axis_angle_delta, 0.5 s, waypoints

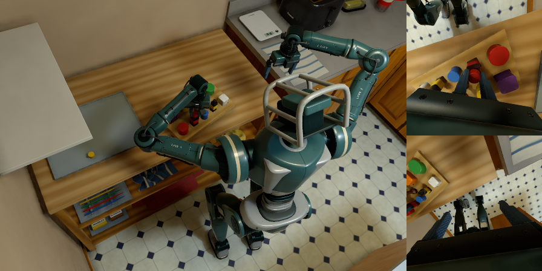R 387 -123 291, 1 0 -100, 0 -100 0, 110. L 381 240 107, 1 -1 -100, 26 97 -1, 25. Base. Camera -405 555 1299, 47 -23 -85, -29 -95 10

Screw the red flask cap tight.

right position: -0.1 0.0 0.1; rotation: 0.22 -0.97 0.10 0.1
left position: 0.0 0.0 -0.1; rotation: 0.00 -0.01 1.00 7.7; gripper: 0.0
base: 0.0 0.0 0.0
